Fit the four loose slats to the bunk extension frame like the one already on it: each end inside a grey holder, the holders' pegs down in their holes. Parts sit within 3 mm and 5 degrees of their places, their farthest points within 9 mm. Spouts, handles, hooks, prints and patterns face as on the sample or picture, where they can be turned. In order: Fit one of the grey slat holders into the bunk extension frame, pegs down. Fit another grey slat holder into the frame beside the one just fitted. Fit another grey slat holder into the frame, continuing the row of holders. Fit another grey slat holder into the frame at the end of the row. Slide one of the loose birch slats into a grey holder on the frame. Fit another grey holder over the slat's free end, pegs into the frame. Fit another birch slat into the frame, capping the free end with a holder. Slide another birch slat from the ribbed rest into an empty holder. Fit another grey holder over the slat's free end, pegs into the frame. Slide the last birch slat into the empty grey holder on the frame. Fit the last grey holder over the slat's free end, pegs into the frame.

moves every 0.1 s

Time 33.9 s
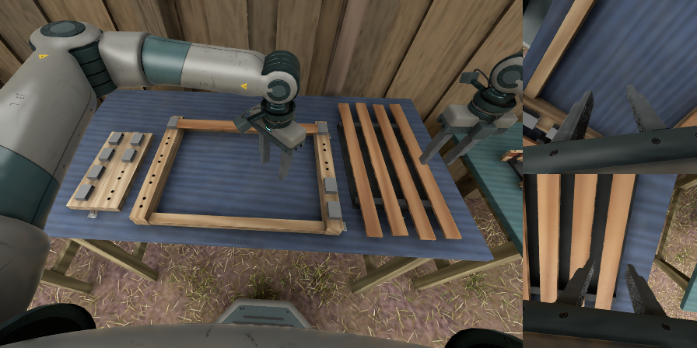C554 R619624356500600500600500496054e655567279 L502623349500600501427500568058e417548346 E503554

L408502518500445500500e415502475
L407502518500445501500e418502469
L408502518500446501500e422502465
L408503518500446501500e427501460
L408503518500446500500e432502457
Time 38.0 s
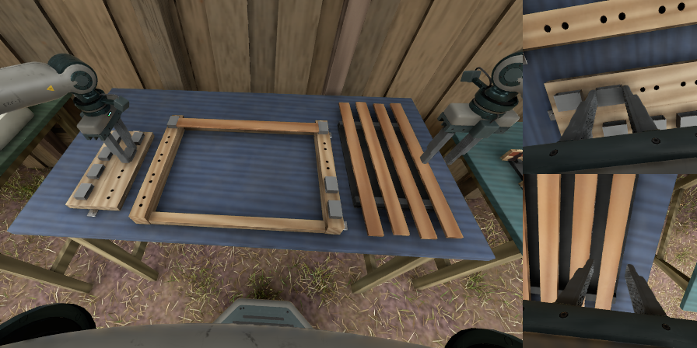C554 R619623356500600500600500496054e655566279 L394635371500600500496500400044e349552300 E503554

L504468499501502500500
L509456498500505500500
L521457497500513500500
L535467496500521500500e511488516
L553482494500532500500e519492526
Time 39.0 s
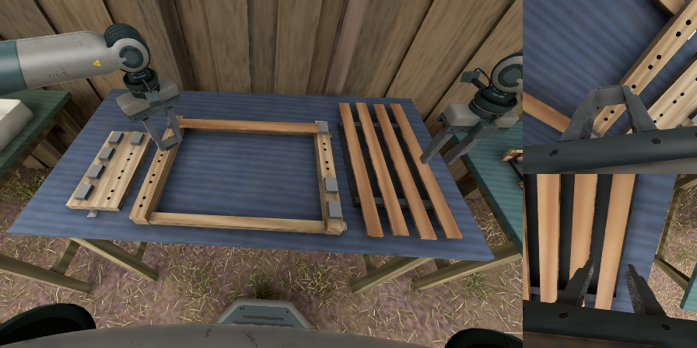C554 R619623356500600500600500496054e655566279 L436620368499600500421500439044e364546317 E503554

L593500490500555499500
L593499491499555499500
L593499490499555499500e571502544
L593499491500555499500e575501540
L593499490500555499500e578500535
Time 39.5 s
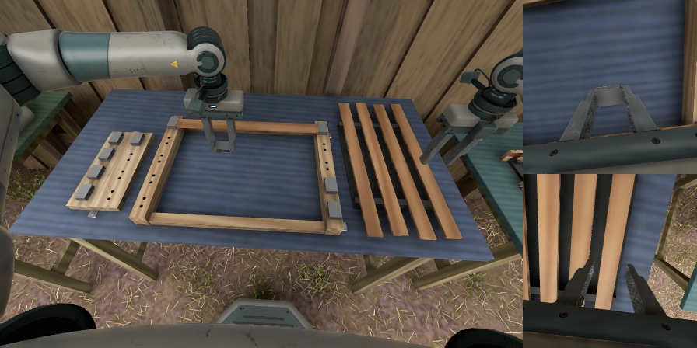C554 R619624356500600500600500496054e655567279 L474621364499600500401499514044e391547337 E503554

L592499490500555499500e581500530
L592499490500555499500
L592499491501555499500
L592499490501555499500
L591499490501555499500
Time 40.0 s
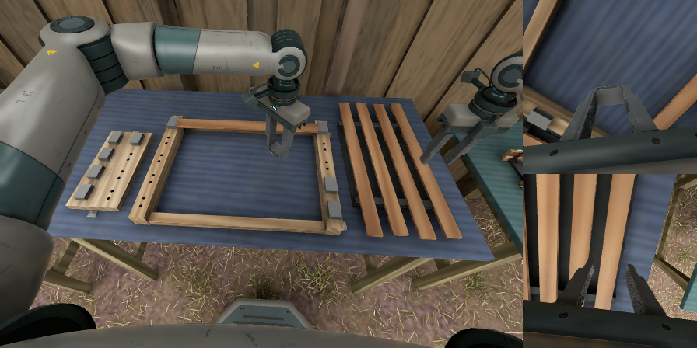C554 R619624356500600500600500496054e655566279 L513621361499600500440500580044e425547347 E503554

L587499491500553499500
L580501492500549499500
L567506493500540499500
L552511494501531499500
L533515496501521499500
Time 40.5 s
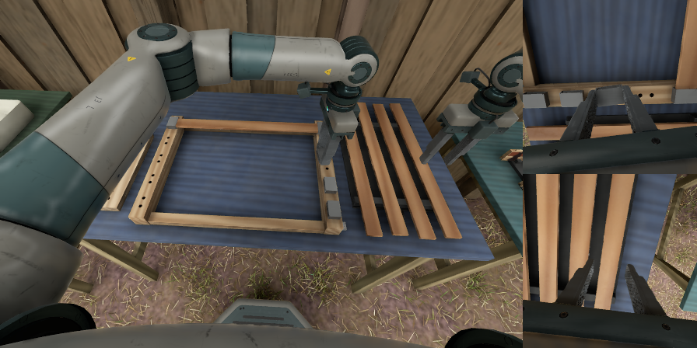C554 R618624356500600500600500496054e654566279 L542623359499600500497500600044e456549347 E503554

L518515498501513499500
L508511499
L503506499
hold
hold
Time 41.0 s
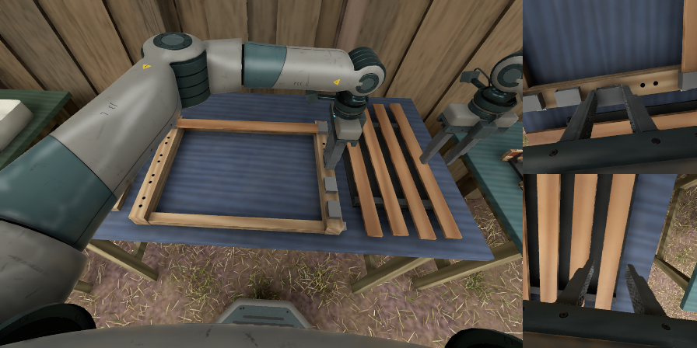C554 R618623356500600500600500496054e654566279 L546627359500600500505500600044e462552345 E503554

hold
hold
hold
L498499500
L497499500
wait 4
L499500498
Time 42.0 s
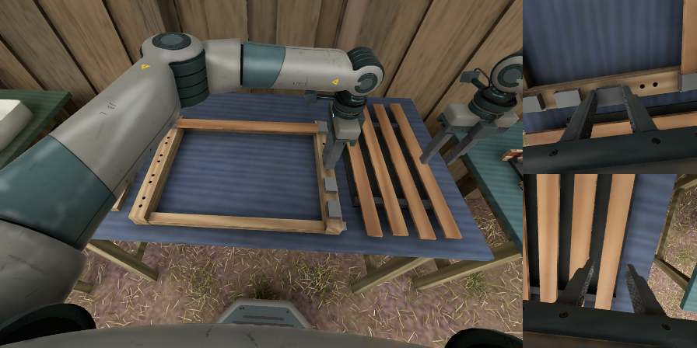C554 R618624356500600500600500496054e655566279 L545627359500600500505500600044e461552346 E503554

L498502497
L498507497
L498511498
L499515499
L499517499
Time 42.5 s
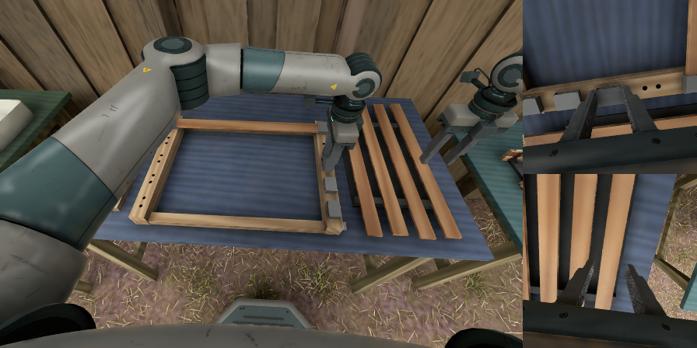C554 R618623356500600500600500496054e655567280 L545629359500600500505500600044e461553346 E503554

L499520499
L499522499
L499522500
L499520499
L498511499
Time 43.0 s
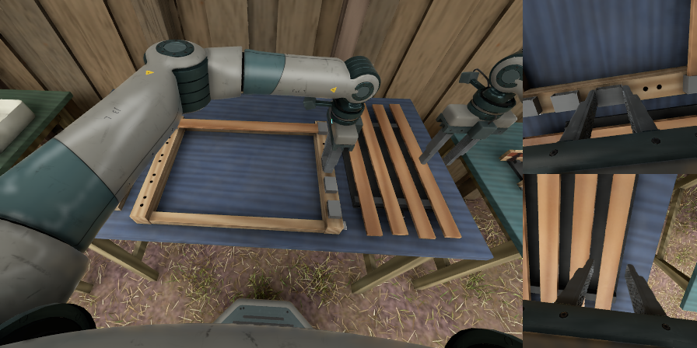C553 R619624356500600500600500496054e655567281 L546631360500600500505500600044e462554346 E503554

L498504499
L498500499
L498497499
hold
hold
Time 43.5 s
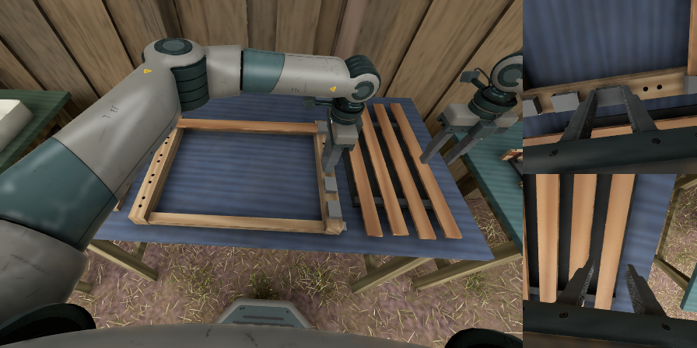C554 R618623356500600500600500496054e654567279 L545631358500600500505500600044e461554345 E503554

hold
hold
hold
L499497499500500500514
hold
L499498499
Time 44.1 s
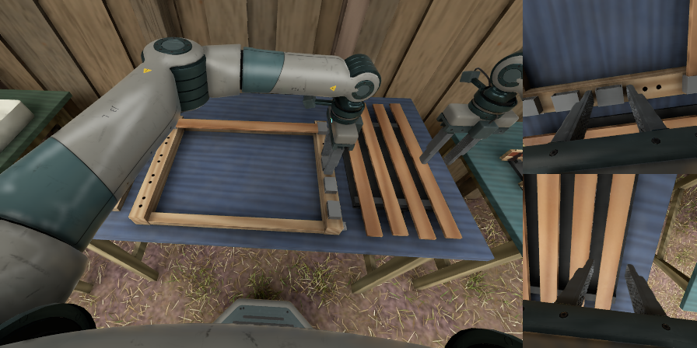C554 R618623356500600500600500496054e655566279 L545630359500600500505500600058e461554346 E503554

hold
L499498499
L498490499500499500500
L496482499500498500500
L488476501500493500500
L478476503500487500500
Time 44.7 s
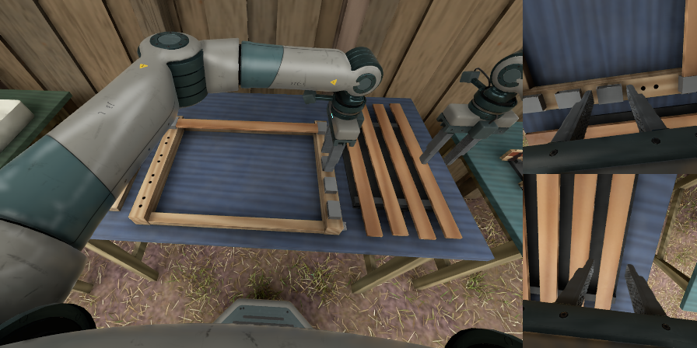C554 R618623356500600500600500496054e654566279 L544626359500600500502500600058e460551346 E503554

L461483507500477500500
L445491511500469500500
L429498514500459500500
L418501516500453500500
L411502516499448500500
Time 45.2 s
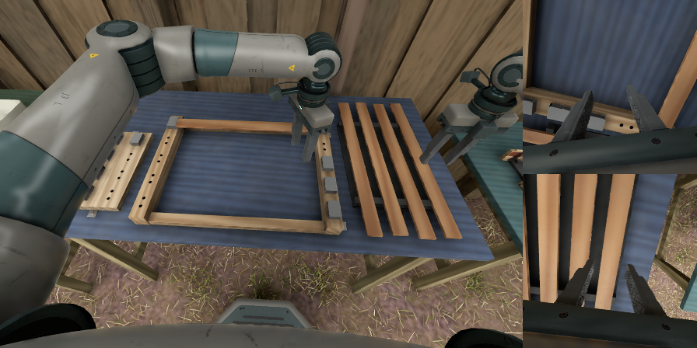C554 R618623356500600500600500496054e655566279 L522622363500600501458499591058e438548348 E503554

L409502517499446500500
L408502517499445500500e420498488
L408502517500445500500e423499482
L408502517500445501500e425499478
L408502517500445501500e428500474
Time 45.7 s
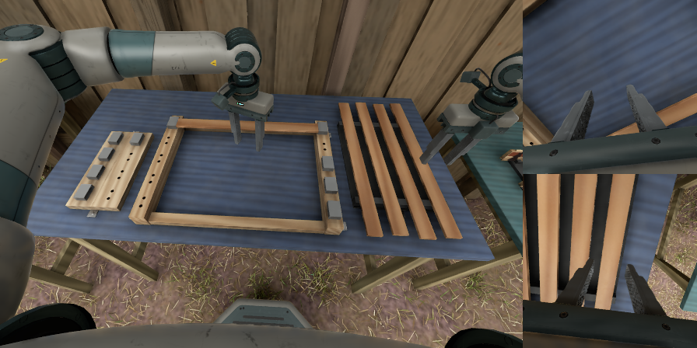C554 R619623356500600500600500496054e655566279 L484623370501600500406500534058e404548342 E503554

L407502517500445501500
L407502518500446500500
L407502517500446500500
L407503517500446500500
L408502517499445501500
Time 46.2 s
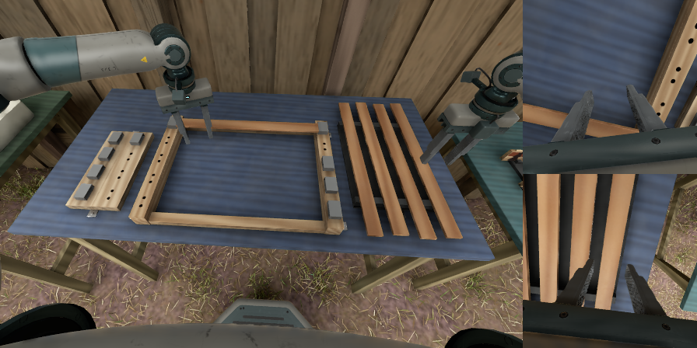C554 R619623356500600500600500496054e655566279 L447624378501600500409501458058e377549328 E503554

L408502518500445501500e459499468
L409502518500446501500
L411502517500448501500
L419502515500453500500
L430501513500459500500
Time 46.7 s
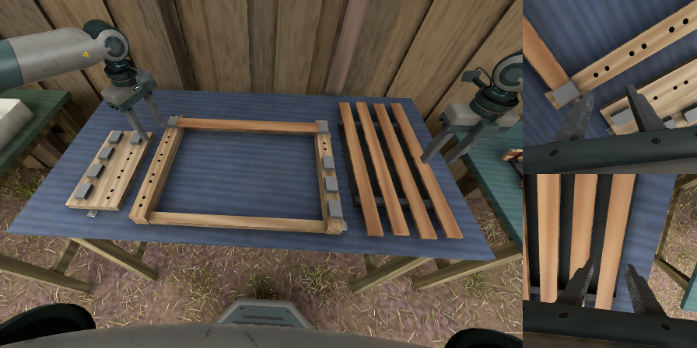C554 R619623356500600500600500496054e655566279 L410625385501600500464500407058e362549315 E503554

L447501510500468501500
L463500506500477501500
L479500503501487501500
L489499501
hold
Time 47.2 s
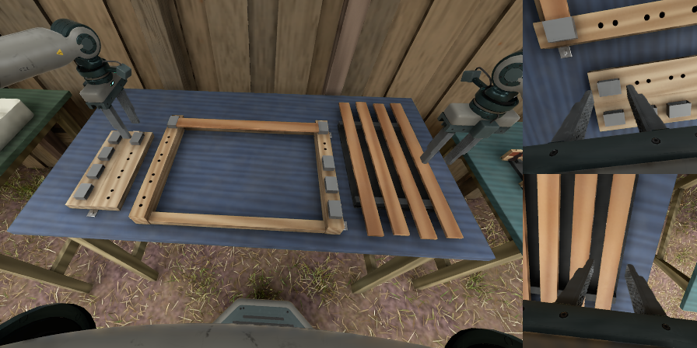C554 R619623356500600500600500496054e655566279 L394626388500600500495500400058e358549311 E503554

hold
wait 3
L501499499
hold
L501499499
hold
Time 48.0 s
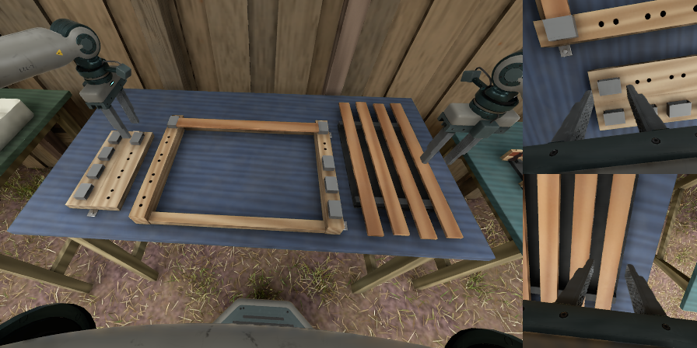C554 R619623356500600500600500496054e655566279 L394625388500600500495500400058e358549311 E503554

hold
L501504499
L502510500
L501521500
L501529500
L500527499
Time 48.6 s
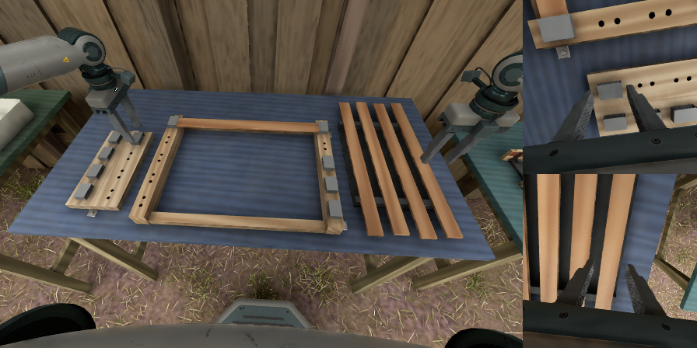C554 R619623356500600500600500496054e655566279 L395631388500600500495500400058e359552312 E503554

L500519499
L500510498
L500504498500499500460
L500501499500499500460
L499499499500500500460
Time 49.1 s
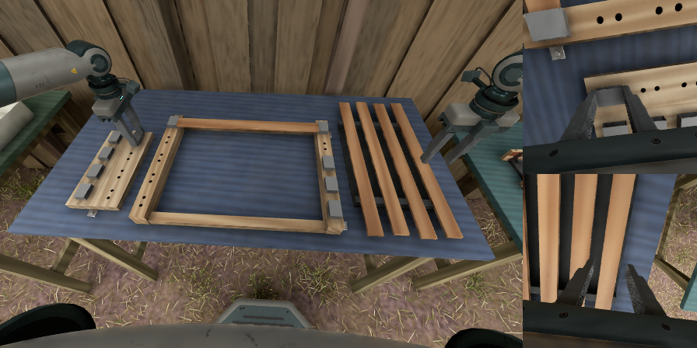C554 R619623356500600500600500496054e655566279 L395636388500600500496500400044e359554312 E503554

L499499499500500500490
L499498499500500500490
L500493499500500500490e503494504
L501485499
L504468499500502500500
L509456498500505500500
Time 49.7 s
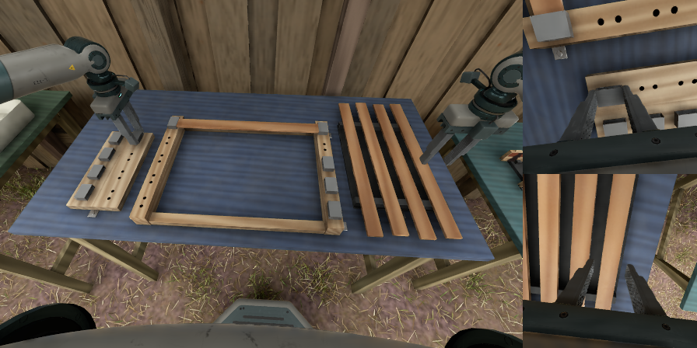C554 R619624356500600500600500496054e655567279 L395633388500600500495500400044e359552312 E503554

L521457497500513500500
L535467496500521500500
L554481495500532500500
L568490495500540500500
L581497493499548500500
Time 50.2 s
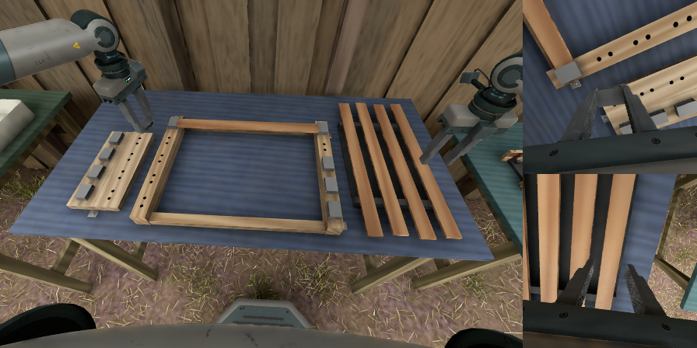C554 R619624356500600500600500496054e655567279 L411621387500600500463500407044e363548317 E503554

L588499492499552500500e541499537
L592499491500554499500e549498538
L593499491500555499500
L593499491500555499500
L593499491500555499500
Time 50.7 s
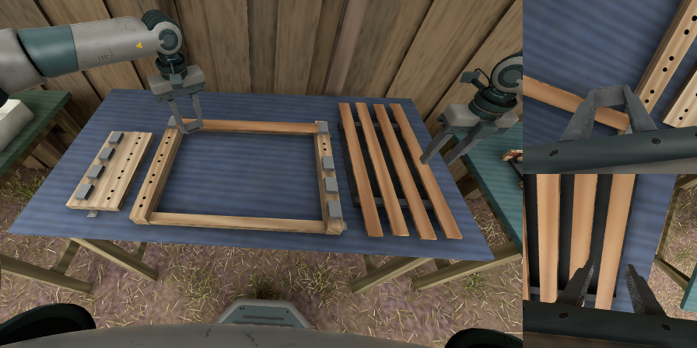C554 R619623356500600500600500496054e655566279 L448621385499600500409499459044e382547332 E503554

L593499492500555499500
L592499491500555499500
L592499491500555499500
L593499491501556499500e578501524
L593499492501556499500e581500518
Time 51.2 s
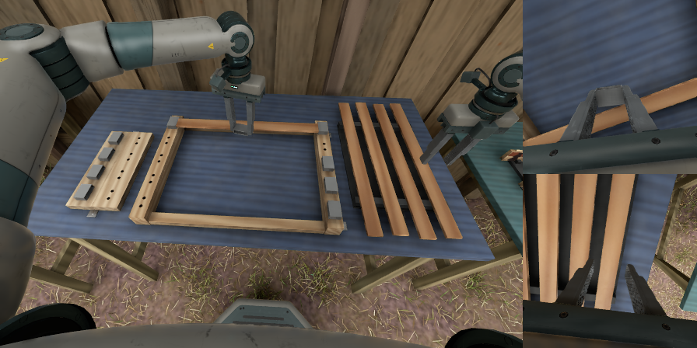C554 R619623355500600500600500496054e655566279 L487621382499600499407500536044e411548344 E503554

L592499492501556499500
L592499492500555499500
L591499491500554499500
L587499492501552499500
L580500492501548499500
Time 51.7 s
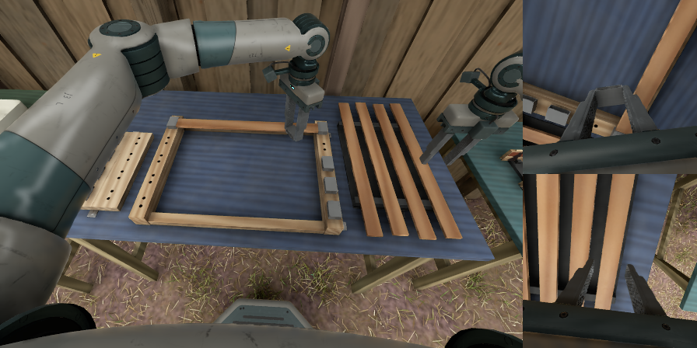C554 R619624355500600500600500496054e655566279 L525621379499600499460501591044e446548348 E503554

L566505494501541499500
L551510495501532499500
L533514497501521499500
L519515498501512499500
L508511499
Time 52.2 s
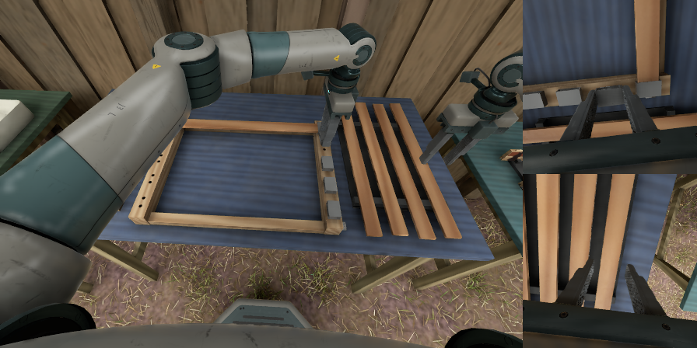C554 R618624356500600500600500496054e654566279 L545625378500600500502500600044e467551344 E503554

L502506499
hold
hold
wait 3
L498499499
L497499499
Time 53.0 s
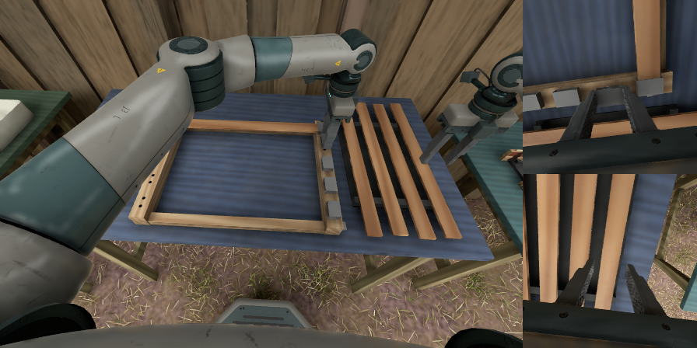C554 R618624356500600500600500496054e655566279 L546627378500600500504500600044e468552344 E503554

hold
hold
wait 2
L499499498500501500500
L498501497
L498506496
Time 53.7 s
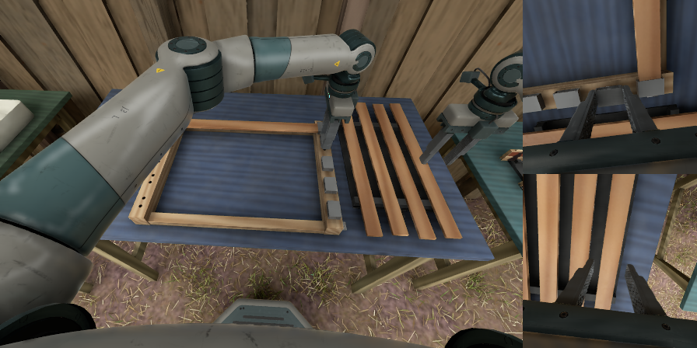C554 R618624356500600500600500496054e655566279 L546627378500600500504500600044e467553344 E503554

L498511497
L499515498
L499517499
L499518499
L499521499
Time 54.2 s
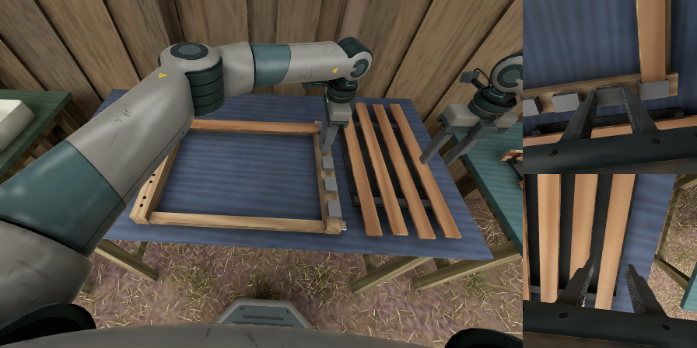C553 R619623356500600501600500496054e655567280 L546631378500600500505500600044e468555345 E503554

L499520500
L499515500
L498509500
L498503500
L498499500
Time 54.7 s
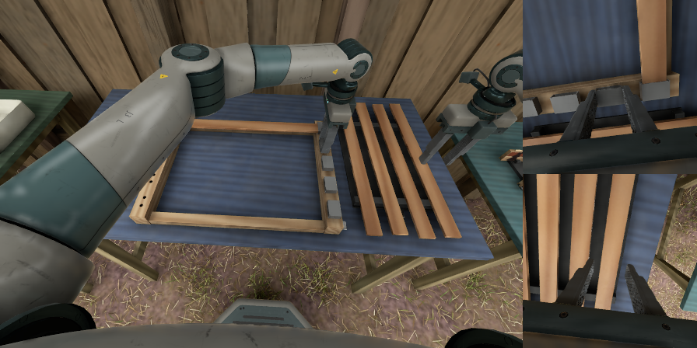C554 R619624356500600500600500496054e655567280 L546631378500600500505500600044e468555344 E503554

L498496500
L499495500
hold
hold
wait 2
R499504499 L499495500500500500514
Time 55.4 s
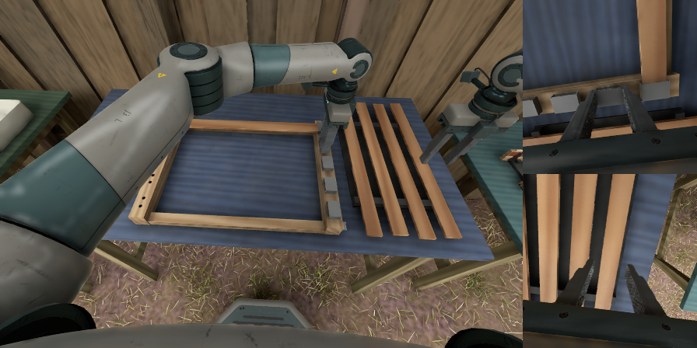C554 R618623356500600500600500496054e654566279 L546631377500600500505500600044e467555344 E503554

R499510499 L498494500
R500522499 L497487499
R500532499 L495482497
R500535499500501500500 L488476496
R499532499 L478476494
